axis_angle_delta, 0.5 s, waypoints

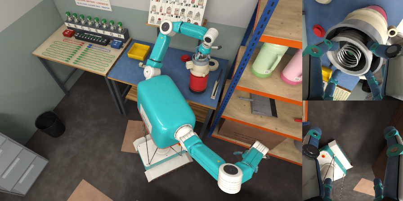R 335 -506 830, 0 -2 -100, -96 -30 0, 126, tips 0 -72 124, 72 0 123, 0 73 123, -73 0 123. L 408 179 1099, 5 26 -97, 31 -92 -23, 67, tips 0 41 123, 40 0 123, 0 -40 123, -41 0 123. Base. Camera -256 -611 2019, 18 54 -82, 92 -40 -6

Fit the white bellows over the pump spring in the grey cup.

right position: 0.0 0.1 0.0; rotation: -0.94 -0.29 -0.18 0.1; thumb: 0.0 0.0 0.0; index: 0.0 0.0 0.0; middle: 0.0 0.0 0.0; ring: 0.0 0.0 0.0
left position: -0.1 -1.4 -0.4; rotation: 0.99 -0.10 -0.03 3.0; gripper: 6.5; thumb: 0.0 -0.1 0.1; index: 0.0 0.0 0.0; middle: 0.0 0.0 0.0; ring: 0.1 0.0 0.0
base: 0.0 0.0 0.0
